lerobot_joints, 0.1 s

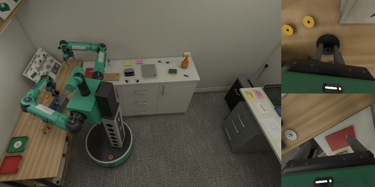R joints 115 79 -90 111 -77 111 -141, 457 -463 214, 1 0 -100, -8 -100 0, 110. L joints 102 -7 -108 74 107 -75 77, 563 -164 27, 0 0 -100, 1 -100 0, 31. Torso joints 518. Base. Camera -552 720 1406, 13 -60 -79, -98 -20 0
{"right_j1.pos": 114.5, "right_j2.pos": 79.0, "right_j3.pos": -89.6, "right_j4.pos": 110.9, "right_j5.pos": -76.6, "right_j6.pos": 110.6, "right_j7.pos": -141.3, "right_grip.pos": 100, "left_j1.pos": 102.1, "left_j2.pos": -6.8, "left_j3.pos": -107.6, "left_j4.pos": 74.0, "left_j5.pos": 106.9, "left_j6.pos": -75.4, "left_j7.pos": 77.2, "left_grip.pos": 28, "t1.pos": 518.2, "forward.pos": 0.0, "left.pos": 0.0, "turn_left.pos": 0.0}

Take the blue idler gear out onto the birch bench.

{"right_j1.pos": 114.5, "right_j2.pos": 79.0, "right_j3.pos": -89.6, "right_j4.pos": 110.9, "right_j5.pos": -76.6, "right_j6.pos": 110.6, "right_j7.pos": -141.2, "right_grip.pos": 100, "left_j1.pos": 102.2, "left_j2.pos": -6.8, "left_j3.pos": -107.4, "left_j4.pos": 74.0, "left_j5.pos": 107.0, "left_j6.pos": -75.6, "left_j7.pos": 77.2, "left_grip.pos": 28, "t1.pos": 518.2, "forward.pos": 0.0, "left.pos": -0.1, "turn_left.pos": 0.0}
